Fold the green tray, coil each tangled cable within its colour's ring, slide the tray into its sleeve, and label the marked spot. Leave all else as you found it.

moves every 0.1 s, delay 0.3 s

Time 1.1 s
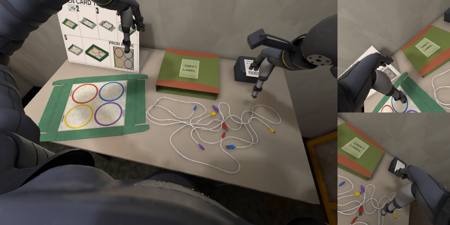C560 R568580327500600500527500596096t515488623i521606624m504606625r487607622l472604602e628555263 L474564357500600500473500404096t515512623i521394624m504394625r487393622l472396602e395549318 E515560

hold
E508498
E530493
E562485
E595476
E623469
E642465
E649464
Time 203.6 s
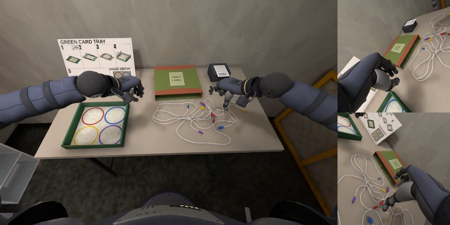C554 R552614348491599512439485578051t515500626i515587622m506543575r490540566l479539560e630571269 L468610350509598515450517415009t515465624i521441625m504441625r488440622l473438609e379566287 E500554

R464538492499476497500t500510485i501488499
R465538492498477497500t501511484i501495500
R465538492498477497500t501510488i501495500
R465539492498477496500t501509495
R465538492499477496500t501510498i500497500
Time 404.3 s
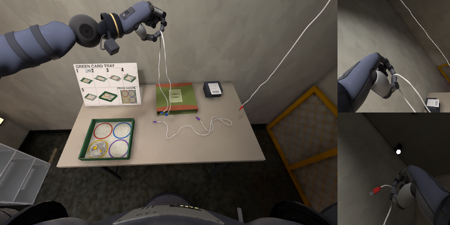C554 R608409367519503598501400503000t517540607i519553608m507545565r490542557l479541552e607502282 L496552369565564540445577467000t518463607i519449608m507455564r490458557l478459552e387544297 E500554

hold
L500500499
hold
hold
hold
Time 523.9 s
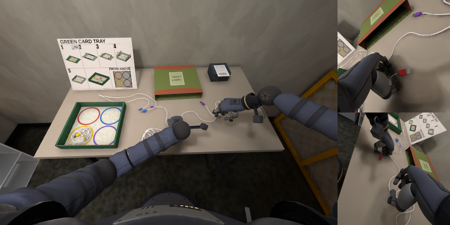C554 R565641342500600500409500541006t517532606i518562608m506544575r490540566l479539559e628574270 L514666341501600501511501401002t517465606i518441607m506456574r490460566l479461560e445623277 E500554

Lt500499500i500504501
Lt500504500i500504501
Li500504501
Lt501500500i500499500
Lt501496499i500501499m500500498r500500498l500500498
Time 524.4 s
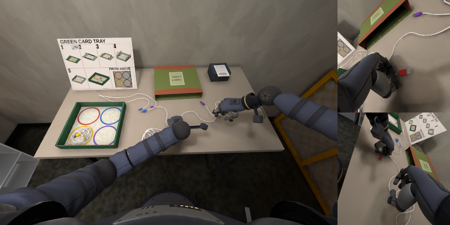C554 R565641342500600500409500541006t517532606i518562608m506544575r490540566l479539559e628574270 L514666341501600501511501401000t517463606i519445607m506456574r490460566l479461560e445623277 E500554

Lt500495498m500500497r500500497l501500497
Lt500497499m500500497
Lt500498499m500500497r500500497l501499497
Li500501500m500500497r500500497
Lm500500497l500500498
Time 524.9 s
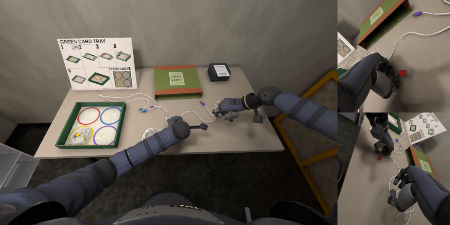C554 R565641342500600500409500541006t517532606i518562608m506544575r490540566l479539559e628574270 L514666341501600500511500401000t518462605i519447606m507456572r491460564l479461557e445623277 E500554

Li500502500m500500497r499500497l500500498
Lt500498500m500500497l500500498
L500502498500503500500m500500497r500499498l500499498
L499500493500516500500e480498504
L497498487499530501500m500499498r500499499l500499499e463495506
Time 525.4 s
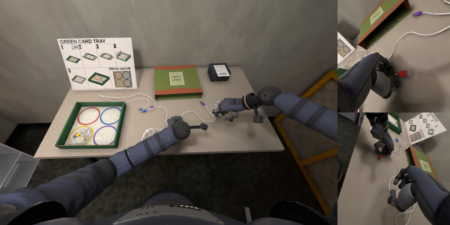C554 R565641342500600500409500541006t517532606i518562608m506544575r490540566l479539559e628574269 L514666341501600500511500401000t518462605i519447606m507456567r490460559l479460554e445623277 E500554

L493495484499543501500t500497499r499499499e451489509
L492493482500550500500e446482513
L490494481500550499500r500499499e448475517
L489495480499547499500i500503500e455471519
L488495481499543499500i500503499e464469519
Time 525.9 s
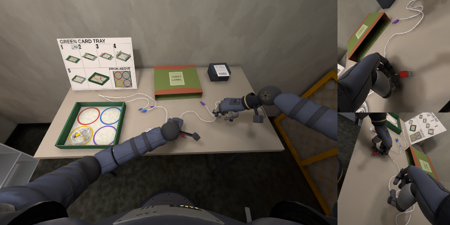C554 R565640342500600500409500541006t517532606i518562608m506544575r490540566l479539559e628574269 L512665336499600500463500407000t518462606i519447607m507455564r490458558l478459552e432620279 E500554

L488496483500539499500e471469518
L487497486500535499500t500496498
L487498488499532500500
L488498491499530500500
L489498493499529499500
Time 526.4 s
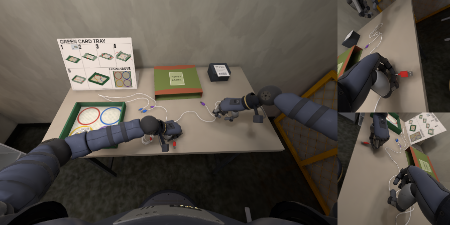C554 R565640342500600500409500541006t517532606i518562608m506544575r490540566l479539559e628574269 L505663326500600501406500466000t518462606i519448607m507455564r490458557l478459552e409603290 E500554

L488498494500528499500
L487499494500529500500
L485499494500532500500
L483499495499535500500
L481499495500538500500
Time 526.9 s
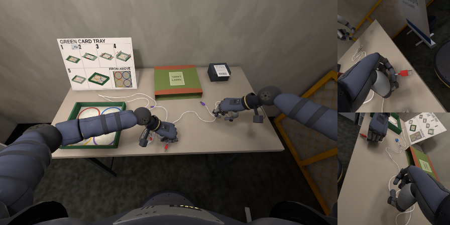C554 R565641342500600500409500541006t517532606i518562608m506544575r490540566l479539559e628574269 L500662322500600501401500513000t518461606i519448607m507455564r490458557l478459552e406596295 E500554

L479499495500542500500
L478499496500546500500
L478500498500549501500
L478500501500552501500e526489519
L478501504500554501500e527487518
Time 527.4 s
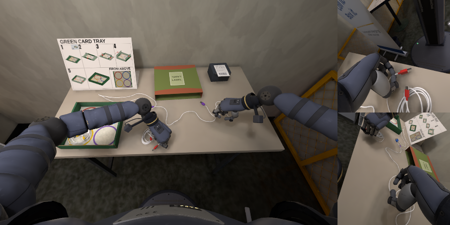C554 R565641342500600500409500541006t517532606i518562608m506544575r490540566l479539559e628574269 L490661319501600500432500574000t518461606i519448607m507455564r490458557l478459552e410593300 E500554

L479502508500554501500e526487516
L480503510501553501500e523488513
L482503512501548501500e518489510
L485502511500539501500
L491501507500523501500
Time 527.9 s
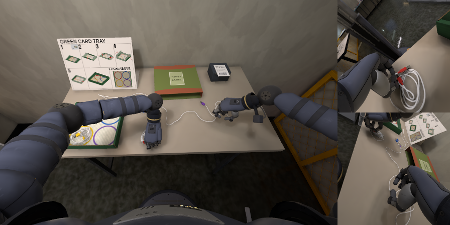C554 R565640342500600500409500541006t517532606i518562608m506544575r490540566l479539559e628574269 L478662321501600500521500598000t518461606i519448607m507455564r490458557l478459552e423587308 E500554

hold
hold
hold
Lt500497499i500502499m500500501r500500501
Lt500501499i500497500m500499503r500500503l501502502
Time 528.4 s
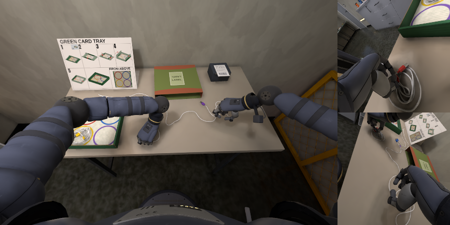C554 R565640342500600500409500541006t517532606i518562608m506544575r490540566l479539559e628574269 L473662325500600500563500578000t518461606i519448607m507455564r490458557l478459552e428584311 E500554

Lt500505500i499492500m500501507r500501503l500501503
Lt500507501i499491501m499501508r500502507l500502506
hold
Lt500503500m500501503r500501505l501501504
Lm500500502r500500502
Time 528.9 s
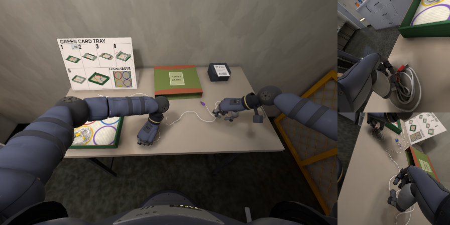C554 R565640342500600500409500541006t517532606i518562608m506544575r490540566l479539559e628574269 L473663325500600500563500578002t518465606i518441607m507456571r490459562l478460556e428584311 E500554

hold
hold
L500500500
L501498500500499499500
L503488498500492499500
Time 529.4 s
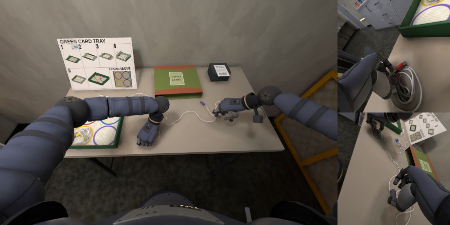C554 R565640342500600500409500541006t517532606i518562608m506544575r490540566l479539559e628574269 L473663325500600500563500578006t518468606i518438608m506456574r490460566l479461560e428584312 E500554

L504480496500481500500
L504484495500465500500
L503493496500452500500e475505490
L502498497500446500500e468506486
L501499498499445500500
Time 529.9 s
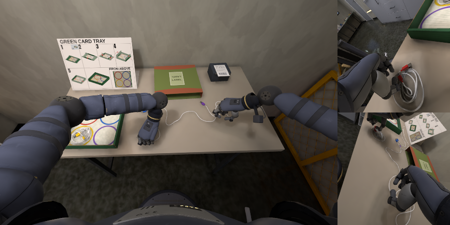C554 R565640342500600500409500541006t517532606i518562608m506544575r490540566l479539559e628574269 L475657324500600500538500592006t518468606i518438608m506456574r490460566l479461560e423583311 E500554

L501500498499445499500
L501500498500445499500e458505474
L501501499500445500500
L500500499500446500500
L500501499501448500500
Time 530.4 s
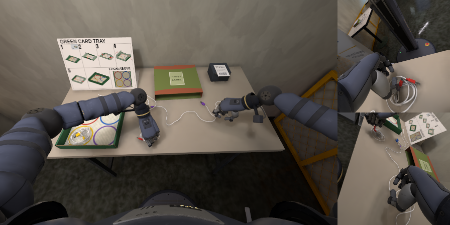C554 R565640342500600500409500541006t517532606i518562608m506544575r490540566l479539559e628574269 L476656323500600500443500582006t518468606i518438608m506456574r490460566l479461560e405587300 E500554

L500500499501451499500
L500500499501457499500e476495477
L500500499500462499500
L500501499500466499500
L500501499500468500500
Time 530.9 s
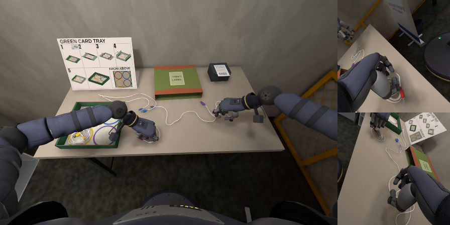C554 R565640342500600500409500541006t517532606i518562608m506544575r490540566l479539559e628574269 L476656322500600500401500512006t518468606i518438608m506456574r490460566l479461560e390587288 E500554

L501500499500468500500
L500501498500466500500
L500501499500463500500
L501501499500459500500
L501501499500453501500
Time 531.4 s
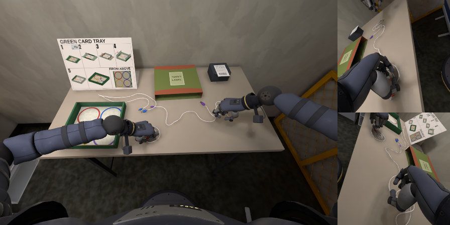C554 R565641342500600500409500541006t517532606i518562608m506544575r490540566l479539559e628574269 L476656322500600500412500452006t518468606i518438608m506456574r490460566l479461560e384589279 E500554

L502503498501449501500
L502506498501452501500
L503508497500461500500e535532490
L502506498500478501500
L501503499500492501500
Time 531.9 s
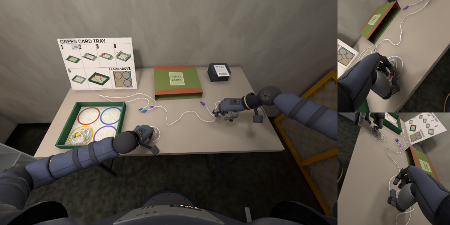C554 R565641342500600500409500541006t517532606i518562608m506544575r490540566l479539559e628574269 L477657321501600500474500403006t518468606i518438608m506456574r490460566l479461560e392607267 E500554

hold
hold
L496509503500504501500t500498501
L493517506500506500500t500498500i500503499m500500499r500500499l500499499
L495518505500504500500t500498500i500502500m500501500r499500500l500499500
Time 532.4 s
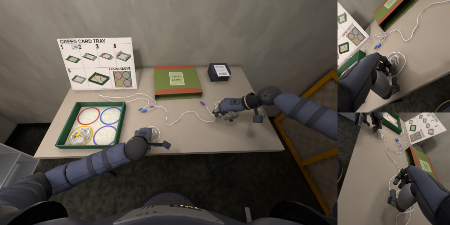C554 R565640342500600500409500541006t517532606i518562608m506544575r490540566l479539559e628574269 L477659320501600500502500400006t518468606i518438608m506456574r490460566l479461560e402616264 E500554

L498515502t500499499i500502499m500500499r500500499
L500509500t500497498i500503498m500500497r500500497l500500498
Li500502500m500500497
L499506498t500498499m500500497r500500497l501500497
Lm500500497r500500497l501499498
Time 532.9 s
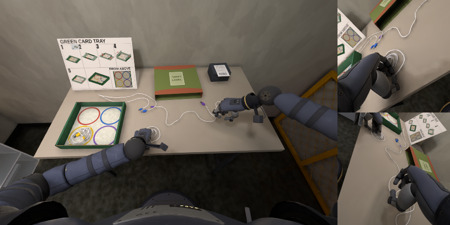C554 R565640342500600500409500541006t517532606i518562608m506544575r490540566l479539559e628574270 L475666323500600501497501400001t518465605i519442606m506457573r490460565l479461559e400615264 E500554

Lt500499500m500500497l501499498
Li500501501m500500497r500500497l500500498
Lt500499500m500500497l500500498
Li500502501r500499498l500500498
Lm500499498l500499498
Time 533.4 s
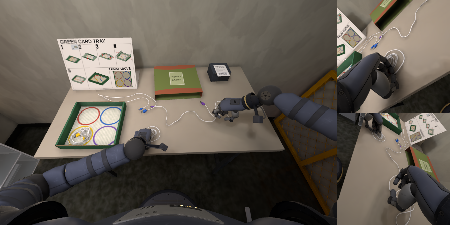C554 R565641342500600500409500541006t517532606i518562608m506544575r490540566l479539559e628574270 L475666323500600502497502400000t518463604i519443605m506457568r490460561l479460555e400615264 E500554

Lt500499500r500499499
Lm500499499r500499499
hold
Lt500499500i500502500r499499499
L498504497498507500500
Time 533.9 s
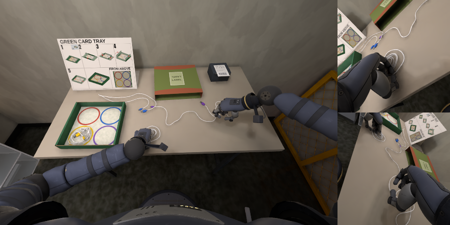C554 R565641342500600500409500541006t517532606i518562608m506544575r490540566l479539559e628574270 L475666323500600502497502400000t518462605i519444606m506456565r490459558l479459552e400615264 E500554

L495499498498522500500
L493495499499536501500e466467512
L492493501499543500500t500499500i500502500e464458518
L492492502499543500500i500502500e470458520
L494493503500538499500t500498500e479462520
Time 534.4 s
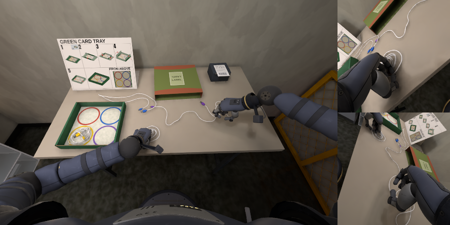C554 R565641342500600500409500541006t517532606i518562608m506544575r490540566l479539559e628574269 L474665323500600500476500403000t518461605i519444606m506455565r490458557l478459552e396612264 E500554

L496495503500534499500
L496496504500530499500i500502499
L496497504500527499500t500498499
L496497504500524500500
L496498503500522500500i500502500
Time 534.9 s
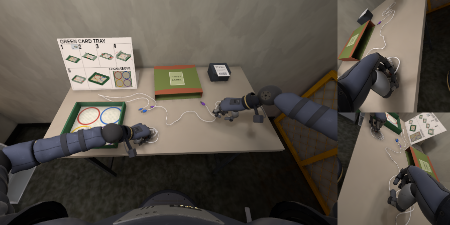C554 R565640342500600500409500541006t517532606i518562608m506544575r490540566l479539559e628574269 L471662324500600500419500441000t518461606i519445607m506455565r490458557l478459552e383592275 E500554

L497498503499522500500t500499500i500501500m500500501r500500501l500500501
L497499503499523500500m500501502r500500502
L498498504500525500500l501501502
L499499503500528500500m500500502
L499499504500532499500r500500501
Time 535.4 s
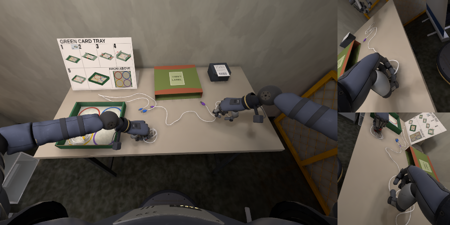C554 R565640342500600500409500541006t517532606i518562608m506544575r490540566l479539559e628574269 L469661326500600500402500480000t518461606i519445607m506455565r490458558l478459553e383582284 E500554

L500499505500538499500
L501500505500543500500m500500501
L501500506500548500500e536502530
L501501506500552500500e542499532
L501502506501554500500t500498499i500502499e546498531
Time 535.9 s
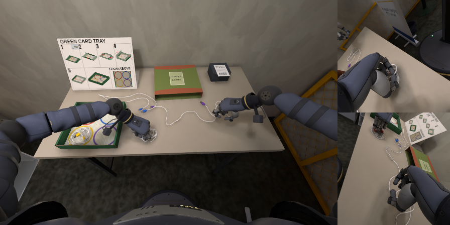C554 R565640342500600500409500541006t517532606i518562608m506544575r490540566l479539559e629574269 L468661328501600500408501538000t518461606i519445607m506456567r490458560l479460554e391583291 E500554

L500503505501555501500e547497527
L499503505501553501500t500497499i500503499m500500499r500500499l500500499e544496522
L500504505500547501500m500500498r500500498l500499499e537496516
L500504504500535501500e527496511
L499502502500517501500m500499498r500499498l500499499e513498505
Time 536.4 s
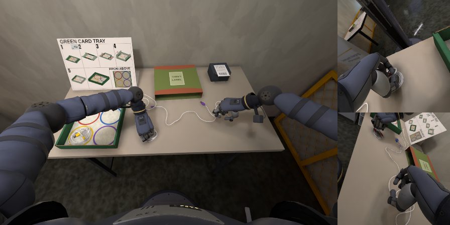C554 R565640342500600500409500541006t517532606i518562608m506544575r490540566l479539559e628574269 L469662331501600500478500598000t518461606i519445607m506456568r490458560l479460554e412583306 E500554

Lt500498499r500499499
Lm500500501r500500501l501500500
L500501499501500500500m500501502l501501501
Lr500501502
Lm500500502l500501501
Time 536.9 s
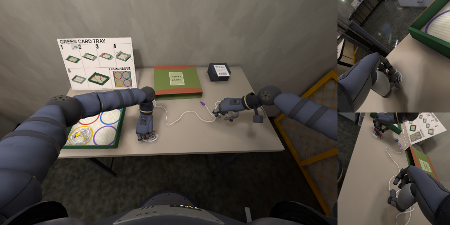C554 R565640342500600500409500541006t517532606i518562608m506544575r490540566l479539559e628574269 L469663332500600499519501598000t518461606i519446607m506455565r490458558l478459553e423582311 E500554

Li500502499
Lt500500499i500501500m500500502r500500501l500500501
Lt500503500i500497500m500501503r500500502l501501503
Lt500506500i499493500m500501504l501501504
Lt500506500i499493500m500501504r500500502l500501504
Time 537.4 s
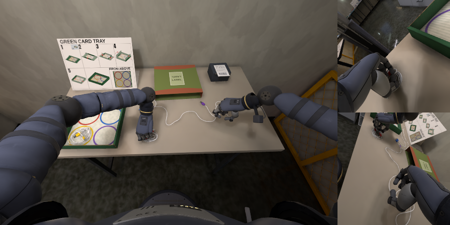C554 R565640342500600500409500541006t517532606i518562608m506544575r490540566l479539559e628574269 L469663332500600500519500598000t518461606i519446607m507456568r490459560l478460554e423582311 E500554

Lm500500502r500500502l500500502
Lm500500502r500500502l500500502
Lm500499502r500500502
Lr500500502
hold
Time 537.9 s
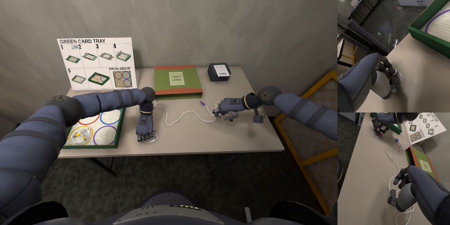C554 R565640342500600500409500541006t517532606i518562608m506544575r490540566l479539559e628574269 L469663332500600500519500598005t518468606i518438608m507457573r490459564l478461559e423582311 E500554

Lr500501501
hold
L500499500
L500491500500497500500
L499479500500491500500
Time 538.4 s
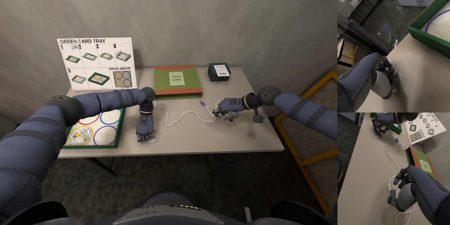C554 R565640342500600500409500541006t517532606i518562608m506544575r490540566l479539559e628574269 L469663332500600500519500598005t518468606i518438608m507457574r490460566l479461560e423582311 E500554

L495473500500478500500
L491475501500463500500
L489481501500453500500e457494483
L489486500499451499500e455494478
L489489500499451499500
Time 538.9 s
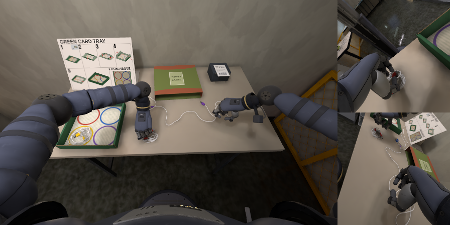C554 R565641342500600500409500541006t517532606i518562608m506544575r490540566l479539559e628574269 L467654332500600501496499600005t518468606i518438608m507456574r490460566l479461560e417579310 E500554

L490492500500451500500
L491494500500455500500
L492496500500461499500e469494474
L495497500500475499500
L498499500500490500500
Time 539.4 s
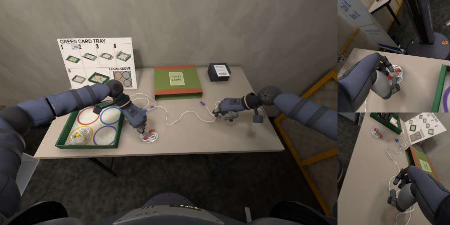C554 R565640342500600500409500541006t517532606i518562608m506544575r490540566l479539559e628574269 L462648333500600500415500553005t518468606i518438608m507456574r490460566l479461560e391577295 E500554

L500500500500498500500
hold
Lt500502500i500498500
L504503501500509500500t499505500i499496500
L511507503500521500500
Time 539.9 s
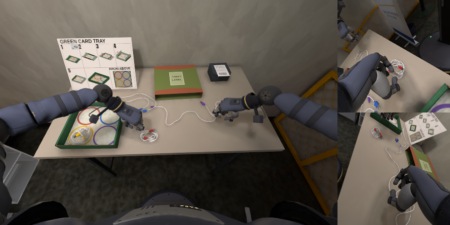C554 R565640342500600500409500541006t517532606i518562608m506544575r490540566l479539559e628574269 L460647333500600500405500532005t518468606i518438608m507456574r490460566l479461560e385575290 E500554

L517511505500532500500
L519514507500539500500i500499500
L518517507500543500500e551507532
L516518506501543500500e553505529
L513518505501539501500e550505522
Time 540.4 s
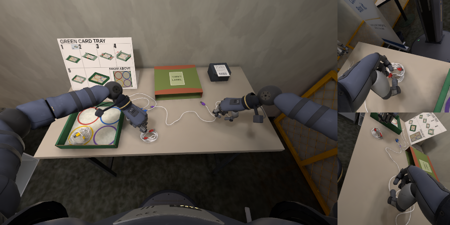C554 R565640342500600500409500541006t517532606i518562608m506544575r490540566l479539559e629574269 L465650334501600500422501563012t517473606i517434608m507456574r490460566l479461560e394578297 E500554

L510517504500534501500e544505515
L506511503500522500500
L502504502500509500500
hold
L499500500501500500500
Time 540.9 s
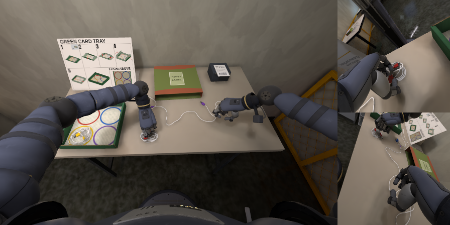C554 R565640342500600500409500541006t517532606i518562608m506544575r490540566l479539559e628574269 L472660337500600499481501598012t517473606i517434608m507456574r490460566l479461560e420582310 E500554

hold
hold
L500508500
L500516500
L500517499
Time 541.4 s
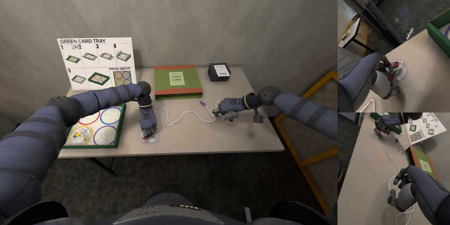C554 R565640342500600500409500541006t517532606i518562608m506544575r490540566l479539559e628574269 L472660337500600500484500599012t517473606i517434608m507456574r490460566l479461560e423582311 E500554

L500513499
L500508500
hold
Li499498502
Li499498503
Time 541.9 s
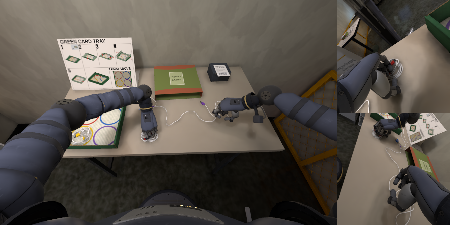C554 R565640342500600500409500541006t517532606i518562608m506544575r490540566l479539559e628574270 L473666338500600500484500599012t517473606i518435606m507456574r490460566l479461560e426585311 E500554

hold
Lt501496500i500503502
hold
Lt501496500i500499501
L498506501t500497500
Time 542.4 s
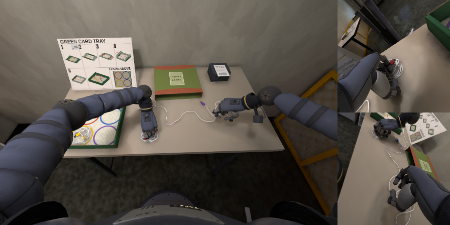C554 R565640342500600500409500541006t517532606i518562608m506544575r490540566l479539559e628574270 L473666337500600499484501599011t517472606i518435606m507456574r490460566l479461560e426585311 E500554

hold
Lt500498501i500498502
Lt500498501
hold
Lt500498500i499498502
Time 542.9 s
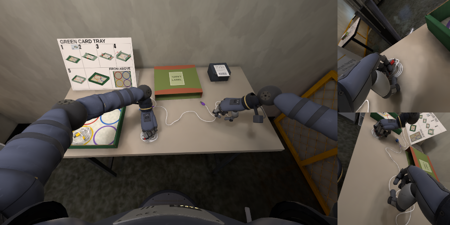C554 R565640342500600500409500541006t517532606i518562608m506544575r490540566l479539559e628574270 L473666337500600499484501599007t517468606i518434606m507456574r490460566l479461560e426585310 E500554

Lt500501499i500500501m500500499l500500499
Lt500498498i500503500m500500497r500500497l501500497
hold
Lm500500497r500500497l501499497
Lm500500497r500500497l501500497
